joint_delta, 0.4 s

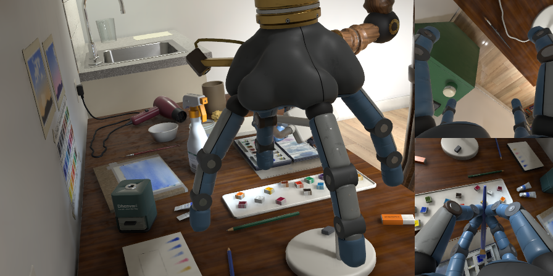R joints -19 -17 2 115 39 -63 69, 492 48 125, 35 69 -63, 60 -68 -42, 8, tips 0 -14 177, 14 2 177, 2 14 177, -13 -2 177. L joints 2 62 69 72 -56 -99 24, 679 661 289, 0 0 -100, 0 -100 0, 195, tips 0 110 179, 110 0 179, 0 -110 179, -110 0 179. Torso joints 502. Base. Camera 848 1082 526, -17 -93 -34, -97 22 -12

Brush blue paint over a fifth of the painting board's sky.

R502505501495505497497492t504519487i475484482m484476483r520516487 L500500500499500501501500 B500500500
